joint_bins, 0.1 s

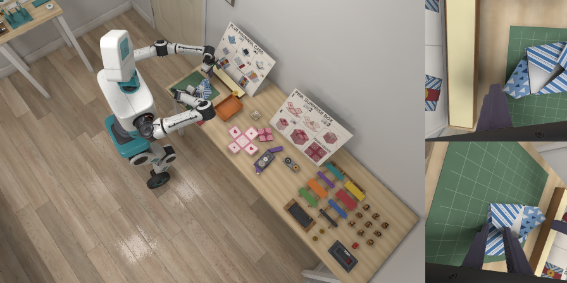R joints 106 16 -127 123 -140 57 17, 453 -8 25, 56 24 -79, 73 31 61, 28. L joints 78 6 -67 55 62 -97 -23, 604 70 61, 10 3 -99, -92 -39 -10, 0. Torso joints 309. Base. Camera -11 -877 1634, 22 30 -93, 86 -50 4

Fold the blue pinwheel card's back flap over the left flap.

128 128 128 128 128 128 128 56 123 129 127 128 125 133 129 0 128 128 128 128
